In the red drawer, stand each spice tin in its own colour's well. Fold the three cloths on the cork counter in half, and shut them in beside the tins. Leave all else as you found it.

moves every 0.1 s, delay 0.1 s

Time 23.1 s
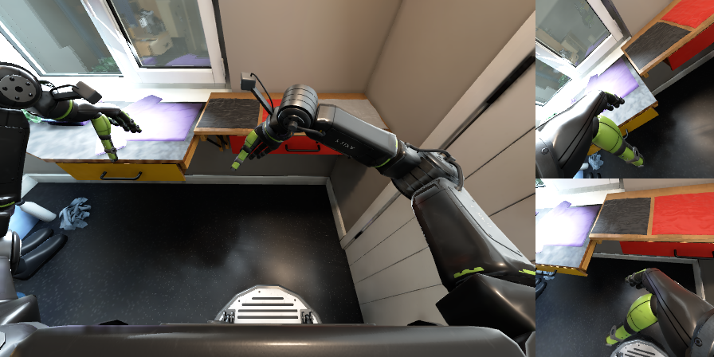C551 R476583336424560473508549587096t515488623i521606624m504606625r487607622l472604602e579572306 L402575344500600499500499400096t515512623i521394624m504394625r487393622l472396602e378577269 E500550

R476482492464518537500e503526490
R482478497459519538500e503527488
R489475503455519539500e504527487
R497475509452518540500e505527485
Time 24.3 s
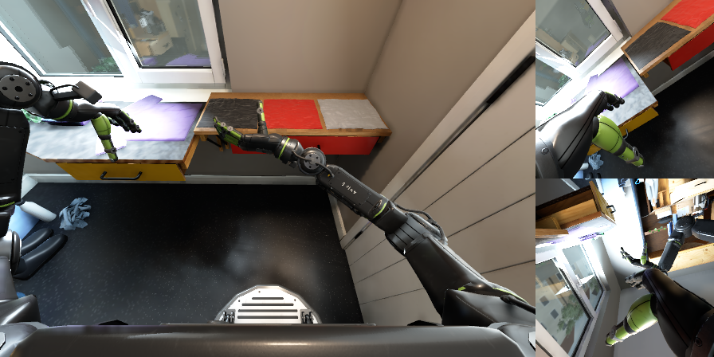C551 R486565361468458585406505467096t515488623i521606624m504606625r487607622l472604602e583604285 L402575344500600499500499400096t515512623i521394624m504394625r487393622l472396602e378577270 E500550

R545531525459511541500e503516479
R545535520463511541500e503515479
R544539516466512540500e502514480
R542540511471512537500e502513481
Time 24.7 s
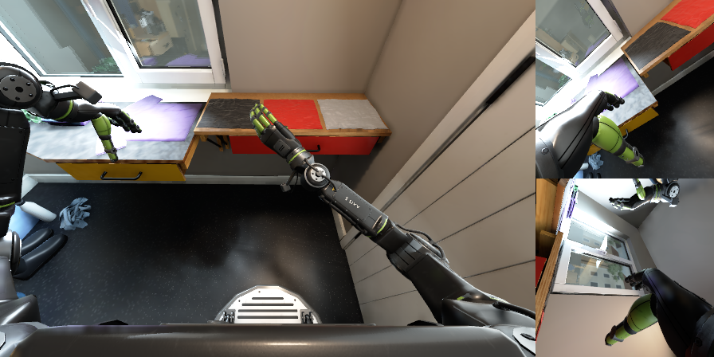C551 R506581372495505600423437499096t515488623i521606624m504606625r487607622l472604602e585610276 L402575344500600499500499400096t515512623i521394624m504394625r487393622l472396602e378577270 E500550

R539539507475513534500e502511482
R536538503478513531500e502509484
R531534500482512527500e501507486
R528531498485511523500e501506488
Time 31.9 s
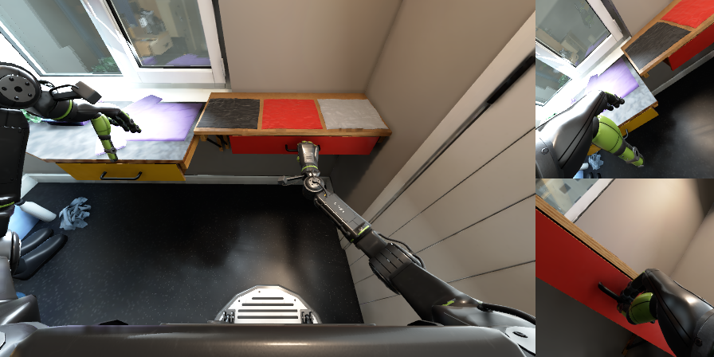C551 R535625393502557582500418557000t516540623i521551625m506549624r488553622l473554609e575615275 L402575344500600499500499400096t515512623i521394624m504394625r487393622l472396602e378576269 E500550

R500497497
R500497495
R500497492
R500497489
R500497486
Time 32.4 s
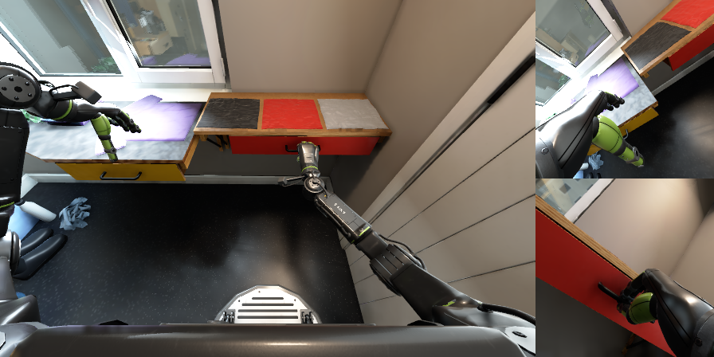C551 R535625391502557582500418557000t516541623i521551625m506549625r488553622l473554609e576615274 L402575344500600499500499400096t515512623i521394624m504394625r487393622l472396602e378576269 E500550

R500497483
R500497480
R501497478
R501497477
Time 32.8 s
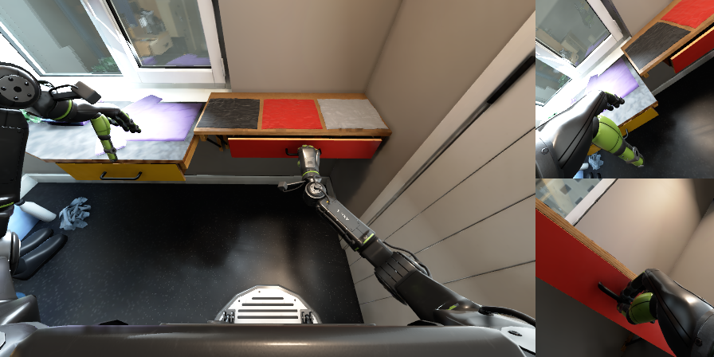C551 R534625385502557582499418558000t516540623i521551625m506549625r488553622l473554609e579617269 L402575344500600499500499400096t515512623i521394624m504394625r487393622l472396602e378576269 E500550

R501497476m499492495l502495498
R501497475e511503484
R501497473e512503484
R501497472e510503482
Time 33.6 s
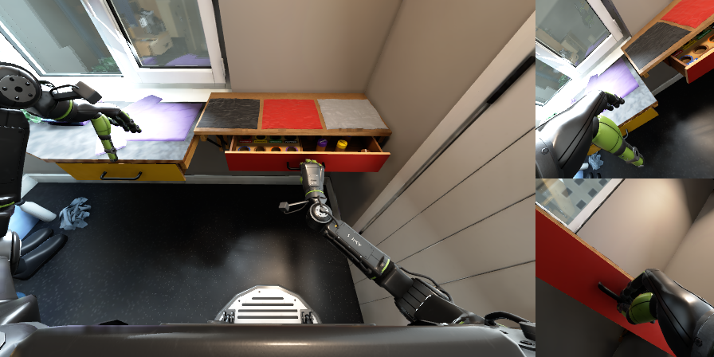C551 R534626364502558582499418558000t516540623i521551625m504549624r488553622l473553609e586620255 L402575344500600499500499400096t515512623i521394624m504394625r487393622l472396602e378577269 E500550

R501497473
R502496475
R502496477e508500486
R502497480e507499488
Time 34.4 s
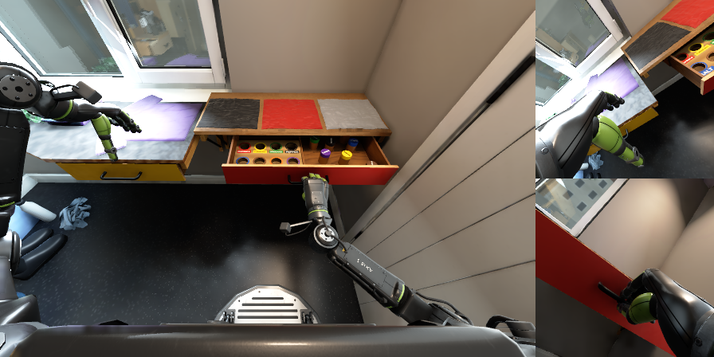C551 R534626349502558582499418558000t516540623i521551625m503549624r488553622l473554609e591620244 L402575344500600499500499400096t515512623i521394624m504394625r487393622l472396602e378577270 E500550

hold
R502496497
Rt504536479m502494496
hold
hold
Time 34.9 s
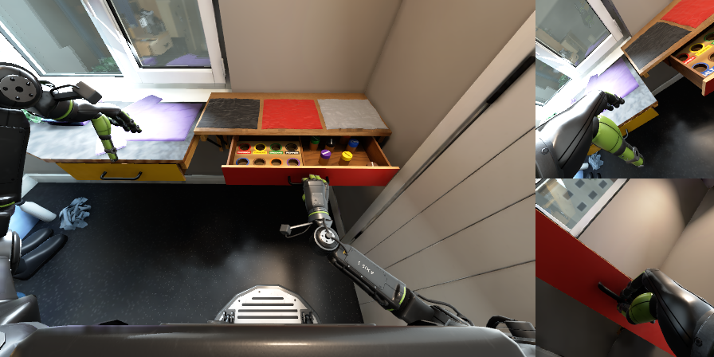C551 R534626348502558582499418558000t516540623i521551625m504549624r488553622l473554609e591620244 L402575344500600499500499400096t515512623i521394624m504394625r487393622l472396602e378577269 E500550

R502497497
R502497495
R502497492
R502497490
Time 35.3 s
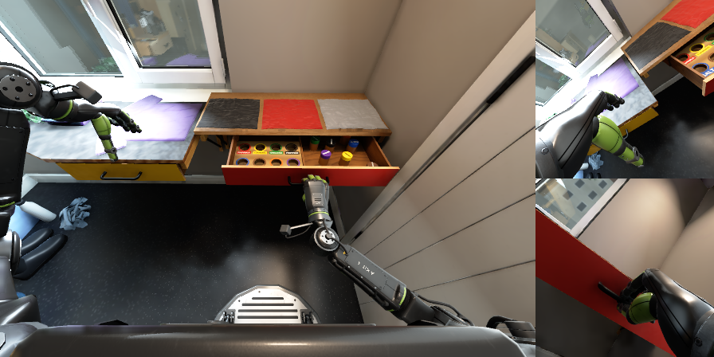C551 R534626348502558582499418558000t516541623i521551625m505549624r488553622l473554609e591620243 L402575344500600499500499400096t515512623i521394624m504394625r487393622l472396602e378577269 E500550

R502497488
R502497485
R502497483t503535480l500496499
R502497483
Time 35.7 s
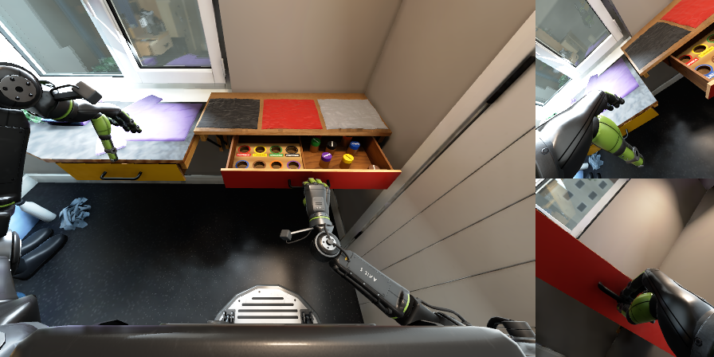C551 R534626343502558582499418558000t516541623i521551625m505549624r488553622l473554609e592620239 L402575344500600499500499400096t515512623i521394624m504394625r487393622l472396602e378577269 E500550

R502497483
R502498483
R502498483e505498490
R502497484e505497492
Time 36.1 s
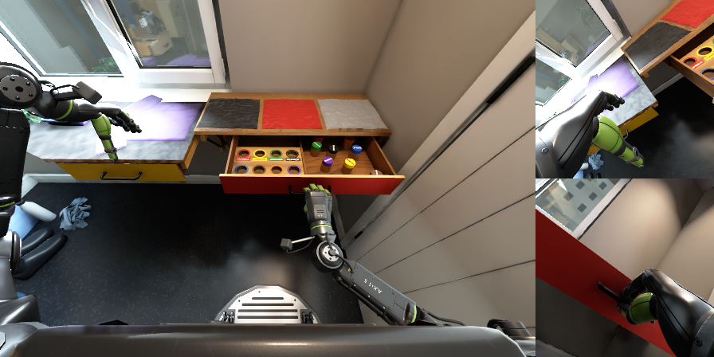C551 R533626337502558582499418558000t516541623i521551625m505549624r488553622l473554609e594619234 L402575344500600499500499400096t515512623i521394624m504394625r487393622l472396602e378577270 E500550

R502497486e504498492
R502497488e502498492
R502498489e502498492
R502497490e502498493
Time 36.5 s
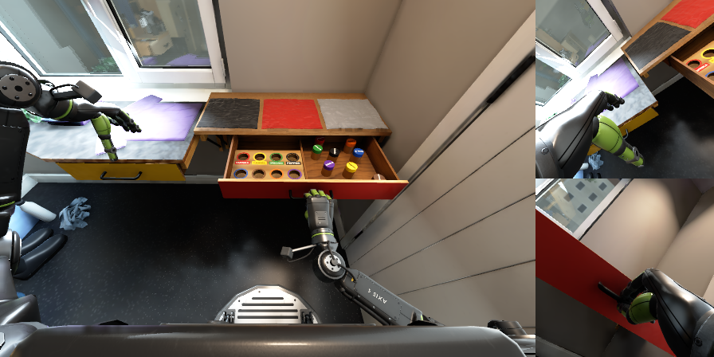C551 R533626332502558582499418558000t516540623i521551625m505549624r488553622l473554609e595619231 L402575344500600499500499400096t515512623i521394624m504394625r487393622l472396602e378576270 E500550

R502497492e502499495
Re501499498
hold
Rm499494497r501493497l501495498
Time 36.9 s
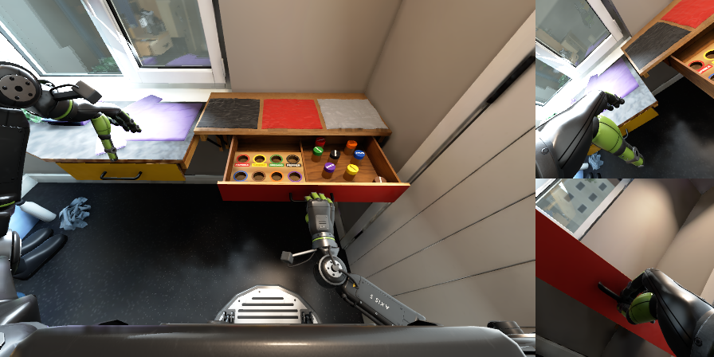C551 R533626330502558582499418558000t516540623i521551625m505549624r488553622l473554609e595618230 L402575344500600499500499400096t515512623i521394624m504394625r487393622l472396602e378576270 E500550

hold
R502498497
R502498494
R502497491
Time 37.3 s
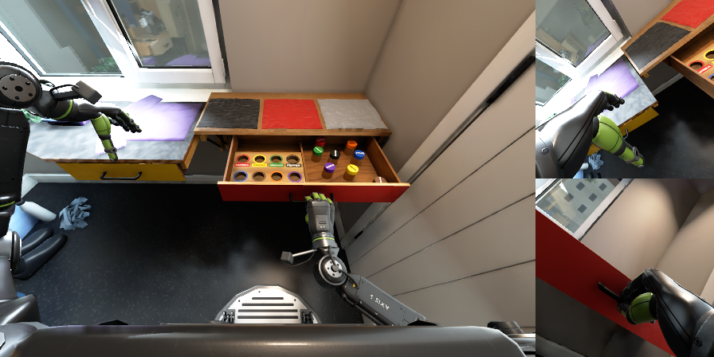C551 R533626329501558582499418558000t516540623i521551625m503549624r488552622l473553609e595618230 L402575344500600499500499400096t515512623i521394624m504394625r487393622l472396602e378576270 E500550

R502497491
R502498491
R502498492
R502497493
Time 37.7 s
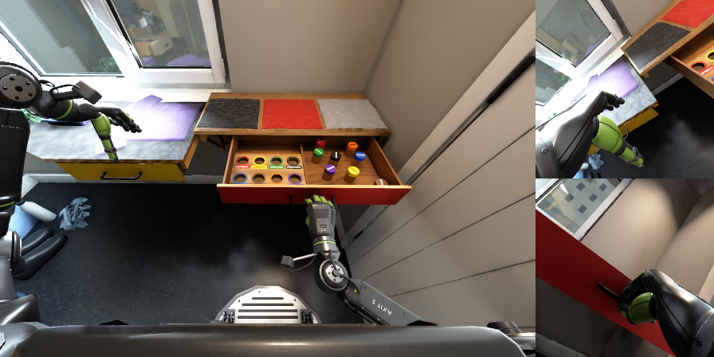C551 R533626326501558582499418558000t516540623i521551625m503549624r488552622l473553609e596618228 L402575344500600499500499400096t515512623i521394624m504394625r487393622l472396602e378576270 E500550

hold
hold
hold
R502498496
R502498493t502535480m501495497l500496499
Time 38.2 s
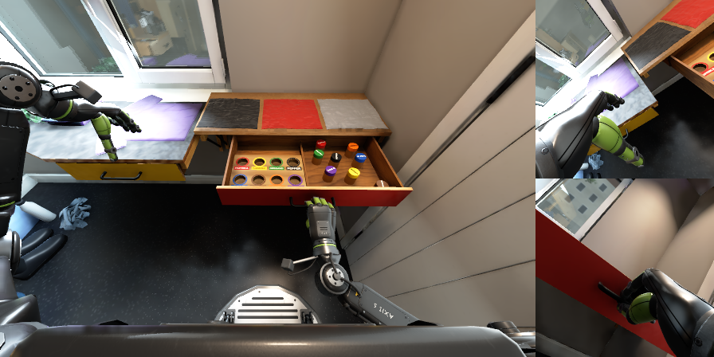C551 R533626325501558582499418558000t516540623i521551625m503549624r488552622l473553609e596618227 L402575344500600499500499400096t515512623i521394624m504394625r487393622l472396602e378576270 E500550

R502497491
R502497491
R502498491
R503498492501501502500
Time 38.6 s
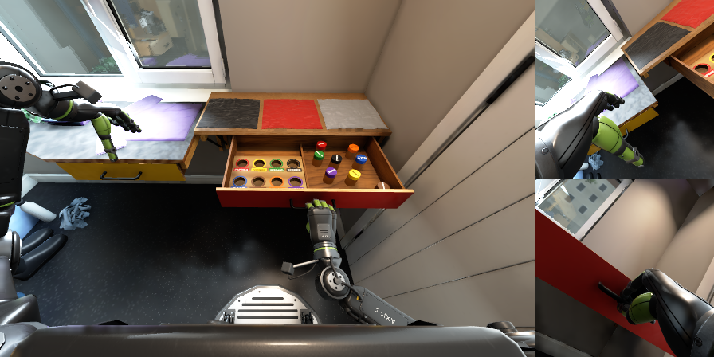C551 R533626323501558582499418558000t515540623i521551625m504549624r488552622l473553609e596617225 L402575344500600499500499400096t515512623i521394624m504394625r487393622l472396602e378576270 E500550

hold
hold
hold
R502497495
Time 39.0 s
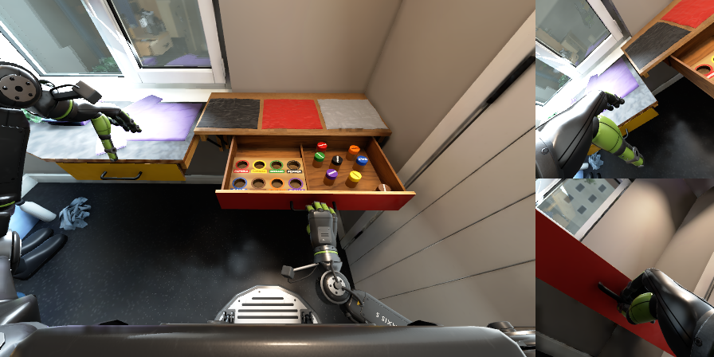C551 R533626321502557582499418557000t515540623i521551625m504549624r488552622l473553609e596617224 L402575344500600499500499400096t515512623i521394624m504394625r487393622l472396602e378576270 E500550

R502497493
R502497491
R503497491
R503497491
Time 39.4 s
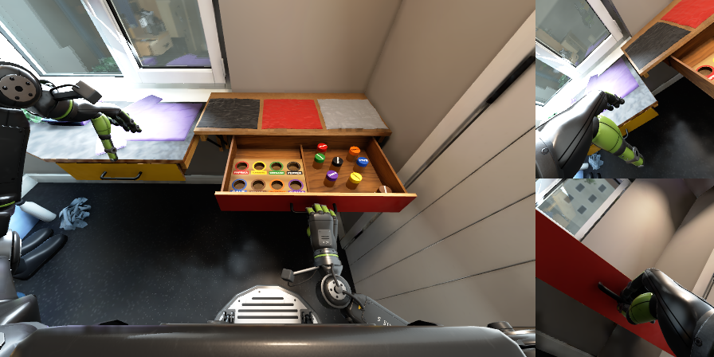C551 R533626319502557582499418557000t515540623i521551625m504549624r488552622l473553609e597616222 L402575344500600499500499400096t515512623i521394624m504394625r487393622l472396602e378576270 E500550

R502497493
R502497495
hold
hold
hold
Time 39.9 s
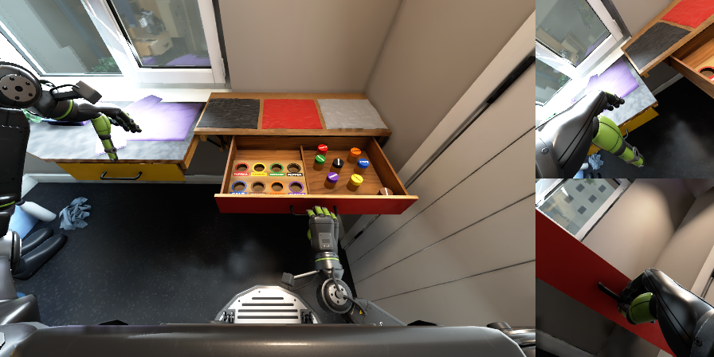C551 R533626317502557582499418557000t515540623i521551625m504549625r487552622l473553609e597616221 L402575344500600499500499400096t515512623i521394624m504394625r487393622l472396602e378576270 E500550

Rt500519492i499489495m501497498r500496498l500497499
Rt500499500i500499500m500499500r500499500l500499500
Rt500498500i500502500m500502500r500502500l500502500
Rt500497500i500504500m499504500r500504500l498505500
R502499498t499491500i500513501m500513501r500513500l499510500
Rt499479500i500520500m500527501r501524500l499519500
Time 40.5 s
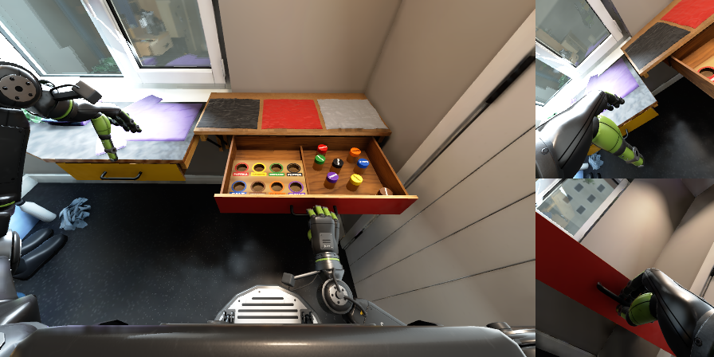C551 R533625317501557582500418557007t515535624i522557625m503556625r487559622l472559609e597616221 L402575344500600499500499400096t515512623i521394624m504394625r487393622l472396602e378577270 E500550

Rt500484500m501520499r501516499l500514500
Rt500492500i499509499m500510498r500507499l500511500
Rm500500499
hold
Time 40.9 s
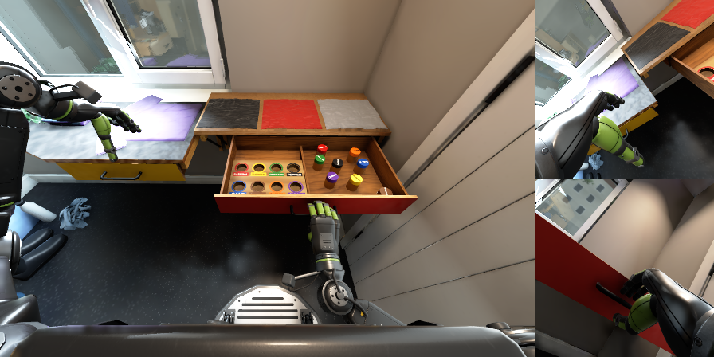C551 R533625317501557582501418557040t515520624i521573625m504575625r488574622l472575609e597616221 L402575344500600499500499400096t515512623i521394624m504394625r487393622l472396602e378577270 E500550

R501497497
R501494490
R502489488
R504483490499500500500e507494498
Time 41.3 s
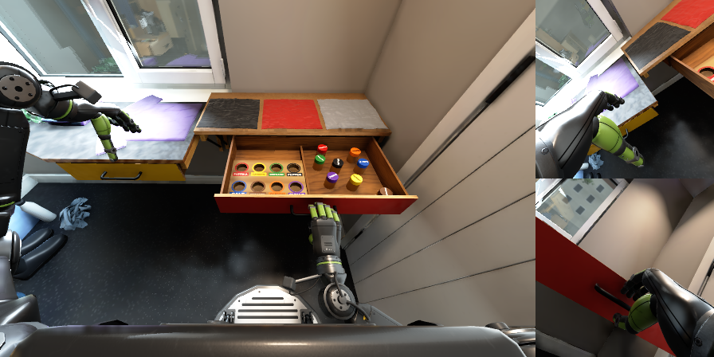C551 R533623314501557582501418557039t515520624i521574625m504574625r487574622l472576609e598615219 L402575344500600499500499400096t515512623i521394624m504394625r487393622l472396602e378577270 E500550

R506476495e509493501
R508469499e509494503
R510469502498500500500e508495506
R508479502e506497506
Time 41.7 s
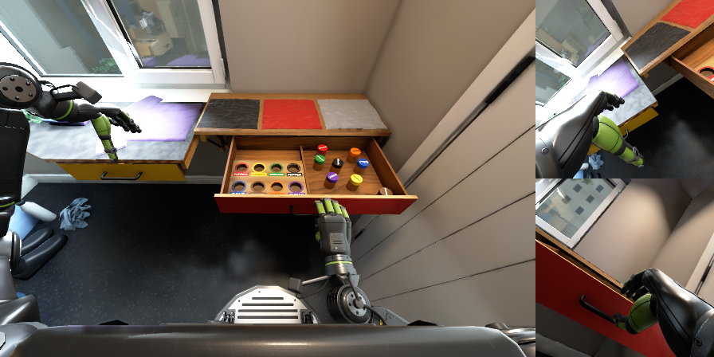C551 R536611312501559581500419559039t515520624i521574625m504574625r487574622l472576609e602612221 L402575344500600499500499400096t515512623i521394624m504394625r487393622l472396602e378577270 E500550

R504491501499500500500e502498503
R501498501
hold
hold
hold
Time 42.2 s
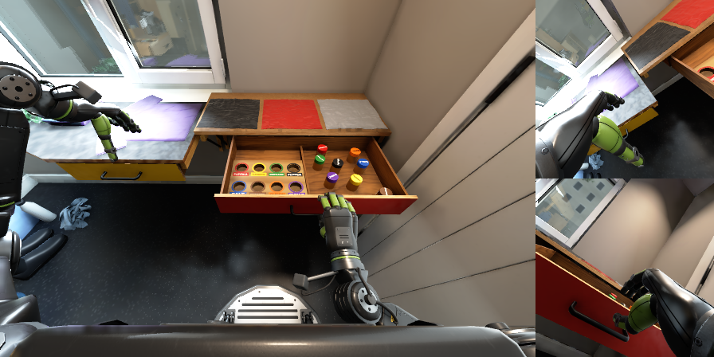C551 R537609313501560580500420560039t515520624i521574625m504574625r487574622l472576609e603612221 L402575344500600499500499400096t515512623i521394624m504394625r487393622l472396602e378577270 E500550

hold
hold
R501500501
R501501501
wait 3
Rt500499501i500501501
Rt500493502i501509502m500505501r500494498l501499500
Rt500481502i502519502m501516502r501480487l503485496
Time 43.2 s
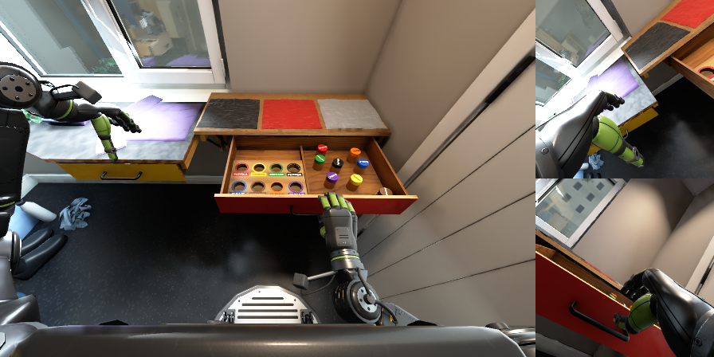C551 R537609313501560580500420560041t515519625i521575626m504574625r487574622l472576609e603612221 L402575344500600499500499400096t515512623i521394624m504394625r487393622l472396602e378577270 E500550

Rt500474499i502527499m502526501r502469468l506467481
Rt500476497i502519498m502526499r502474454l506467463
Ri501512497r502487464l506481459
Rm501507499l501496472
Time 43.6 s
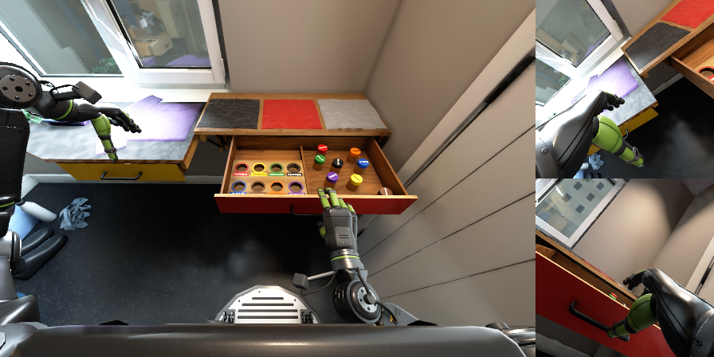C551 R537609313501560580500420560096t515491624i523602625m506602626r490540580l479540581e603612221 L402575344500600499500499400096t515512623i521394624m504394625r487393622l472396602e378577270 E500550

Rl500500487
Rr500500498l500501496
Rr500501496l500500498e496502494
Re488505484
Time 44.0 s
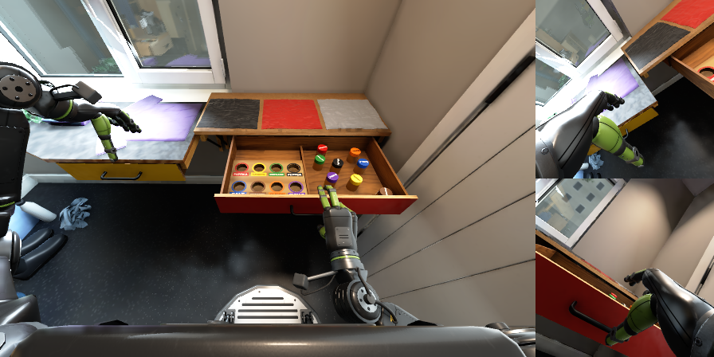C551 R537609313501560580500420560096t515488623i524606624m506606626r490539570l479539561e602612220 L402575344500600499500499400096t515512623i521394624m504394625r487393622l472396602e378577270 E500550

Re482507477
Re479507474
Re481505478
hold
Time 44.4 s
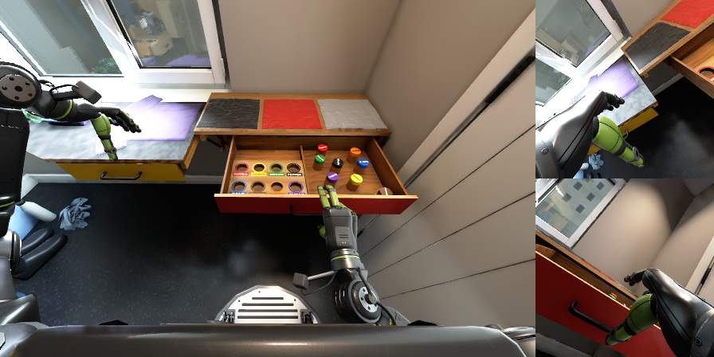C551 R537609313501560580500420560096t515488623i524606624m506606626r490540567l479539560e594615211 L402575344500600499500499400096t515512623i521394624m504394625r487393622l472396602e378576270 E500550

hold
hold
R501496504501500500500t500514502i500491501m500491500
R500491509502500500500t500517502i500488501m500488500
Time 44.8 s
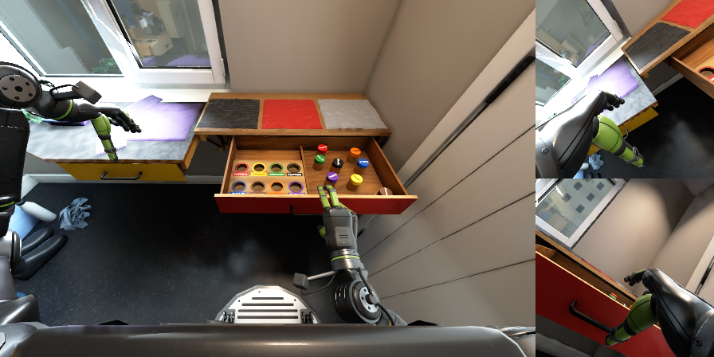C551 R537609313501560580500420560096t515488623i524605624m506606626r490540567l479539560e594615210 L402575344500600499500499400096t515512623i521394624m504394625r487393622l472396602e378577270 E500550

R500488514503500501500i500487501m500489500
R501486518504501501500t500509500i500489500m500489500
R502485521t500508500i500489500m500488500
R503484523t500504500i500497500m500494500
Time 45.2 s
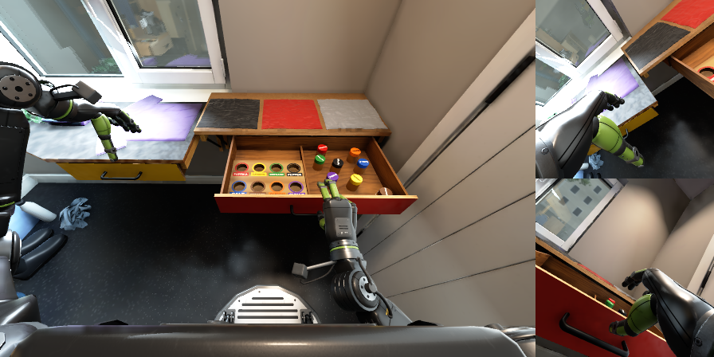C551 R537604320501556583501417556068t515506625i523588626m506590626r490540567l479539560e591619218 L402575344500600499500499400096t515512623i521394624m504394625r487393622l472396602e378577270 E500550

R505485525499499500500t500502500i500496500m500495500
R508487526497500500500t500498500i500501500m500499500e508500535
R511492525493500500500t501509499i500495499m500495499r500500498l500501499
R513495523489500500500t500502500i500498500m500498500r500500499l500501500
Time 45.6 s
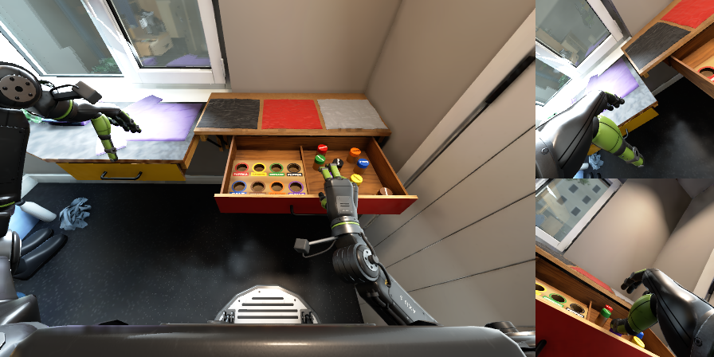C551 R539598330501558581501419558060t515509625i523584626m506584626r490540567l479539560e594619233 L402575344500600499500499400096t515512623i521394624m504394625r487393622l472396602e378577270 E500550

R514496523486500500500t500509499i500494500m500494499r500500499l500500499
R515497522484500500500t500497500i500501500m500501500r500500501l500500501
R515498521484500501500
R515498519484500501500
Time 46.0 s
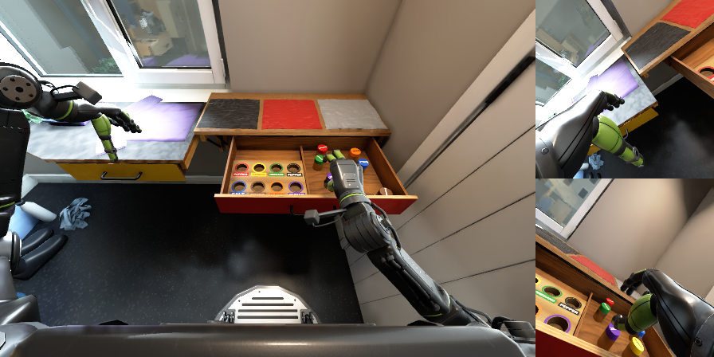C551 R546598340502574567501433574052t515514624i523581625m506580625r490540566l479539559e599614249 L402575344500600499500499400096t515512623i521394624m504394625r487393622l472396602e378577270 E500550

R513498517484499500500
R512500515484499500500
R511503514485500500500
R510506514484500500500
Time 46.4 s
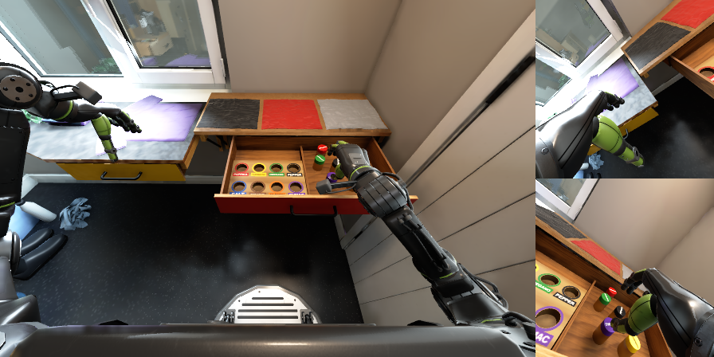C551 R552599347501589545501455589056t515511625i523583625m506582625r490540566l479539560e601608262 L402575344500600499500499400096t515512623i521394624m504394625r487393622l472396602e378577270 E500550

R510509513484500501500
R510512513485500501500
R509515512485500500500
R508517511485500500500
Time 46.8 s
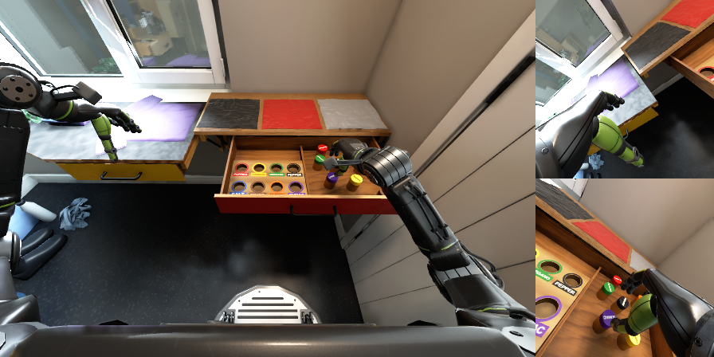C551 R555603351500597526502474597056t515511625i523583625m506582625r490540566l479539560e600604270 L402575344500600499500499400096t515512623i521394624m504394625r487393622l472396602e378577270 E500550

R507518509486500500500
R506518506487500500500
R505515504489500500500
R503511503493500500500
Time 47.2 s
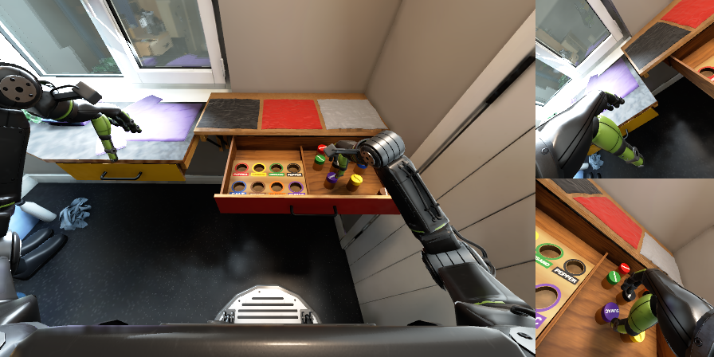C551 R558611354500600505502495600056t515511625i523583625m506582625r490540566l479539560e598602275 L402575344500600499500499400096t515512623i521394624m504394625r487393622l472396602e378577270 E500550

R502506501496500500500
hold
hold
hold
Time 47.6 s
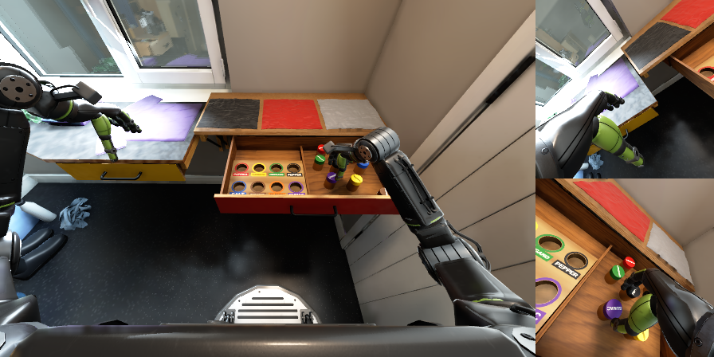C551 R559614354500600499502501600056t515511625i523583625m506582625r490540566l479539560e597602276 L402575344500600499500499400096t515512623i521394624m504394625r487393622l472396602e378577270 E500550

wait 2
R500503498
R499508497
R499510497501500500500
R499509497
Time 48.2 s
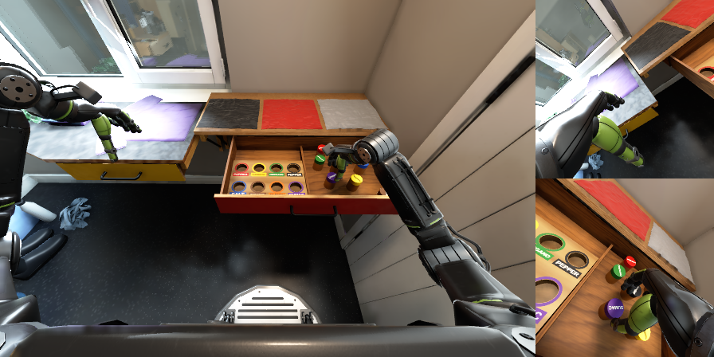C551 R558616354500600500502500600056t515511625i523583625m506582625r490540566l479539560e597603274 L402575344500600499500499400096t515512623i521394624m504394625r487393622l472396602e378577270 E500550

R500509498
R500510499
R500510499
R500509499
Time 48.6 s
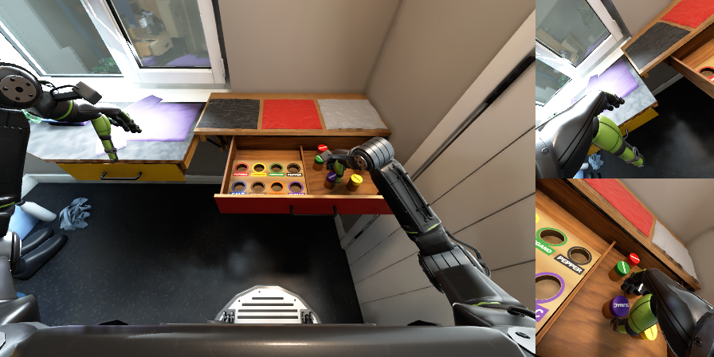C551 R558621354500600500502500600056t515511625i523583625m506582625r490540566l479539560e597605272 L402575344500600499500499400096t515512623i521394624m504394625r487393622l472396602e378577270 E500550

R501505499
hold
hold
hold
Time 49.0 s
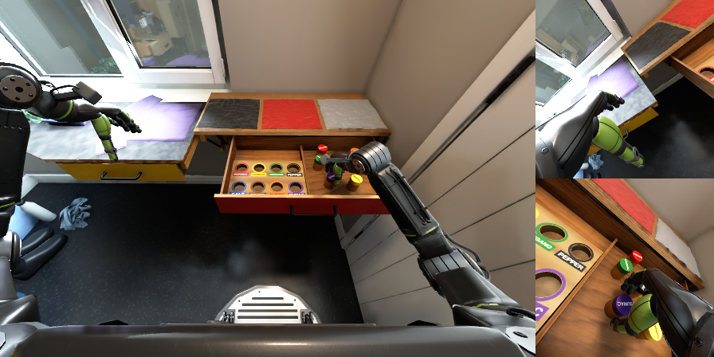C551 R558623354500600500502500600056t515511625i523583625m506582625r490540566l479539560e597605271 L402575344500600499500499400096t515512623i521394624m504394625r487393622l472396602e378577270 E500550

hold
Re503498500
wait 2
R500498499
hold
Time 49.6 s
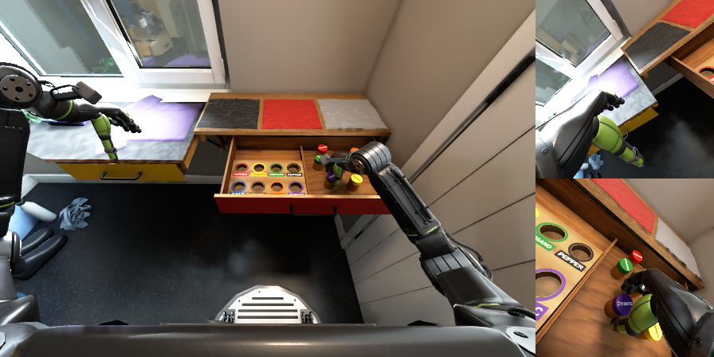C551 R558623353500600500502500600056t515511625i523583625m506582625r490540566l479539560e598605271 L402575344500600499500499400096t515512623i521394624m504394625r487393622l472396602e378577270 E500550

hold
Rt500505500i500495500m500495500
hold
Rt500505500i500495500m500495500
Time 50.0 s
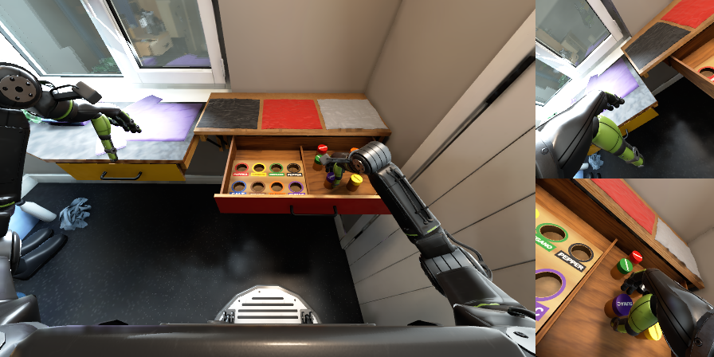C551 R558622353500600500502500600049t515515625i523579625m506579625r490540566l479539560e598605271 L402575344500600499500499400096t515512623i521394624m504394625r487393622l472396602e378577270 E500550

Rt500504500i500495500m500495500
Rt500504500i500495500m500495500
Rt500504500i500495500m500495500
Rt500504500i500495500m500495500
